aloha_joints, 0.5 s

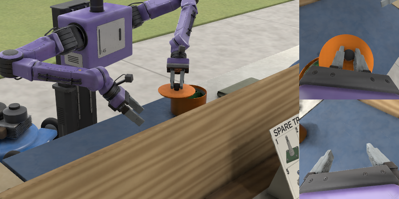R joints 119 93 56 116 86 48 -31, 528 -345 158, 59 41 -69, 58 -81 2, 94. L joints 119 37 51 120 66 17 33, 487 -13 154, 36 -68 -64, -88 -47 -1, 29. Torso joints 719. Base. Camera 1401 -1577 902, -51 76 -41, 83 56 0
[2.084, 0.650, 0.897, 2.097, 1.145, 0.300, 0.575, 0.31, 2.083, 1.623, 0.977, 2.024, 1.506, 0.843, -0.545, 1.00, 0.719, 0.000, 0.000, 0.000]

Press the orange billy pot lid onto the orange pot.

[2.201, 0.753, 0.740, 2.129, 1.508, 0.203, 0.210, 0.00, 2.083, 1.623, 0.977, 2.025, 1.504, 0.842, -0.542, 1.00, 0.720, 0.000, 0.000, 0.000]
